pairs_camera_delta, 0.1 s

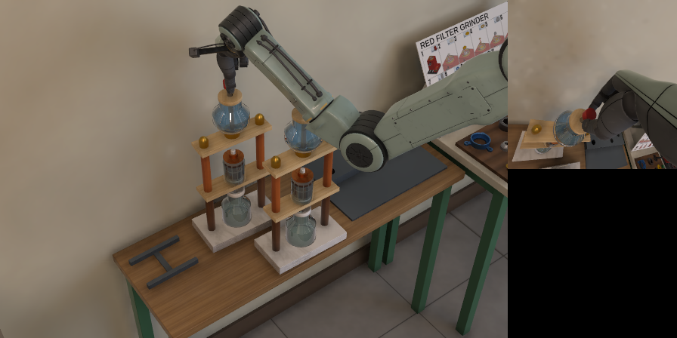R -56 -204 1717, 2 70 71, -13 -70 70, 9, tips 20 37 148, 21 76 150, 9 54 76, -14 52 67. Base. Camera 1509, -2 -73 -68

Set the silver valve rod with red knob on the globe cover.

position x=+1 y=+8 z=+8 rotation rx=-0.3 ry=-0.2 rz=+0.2 grip=-9 thumb thumb_x=+1 thumb_y=+13 thumb_z=-4 index index_x=+2 index_y=-13 index_z=-4 middle middle_x=+0 middle_y=-1 middle_z=+0 ring ring_x=+0 ring_y=-1 ring_z=+0 | base forward=+0 left=+0 turn_left=+0.0
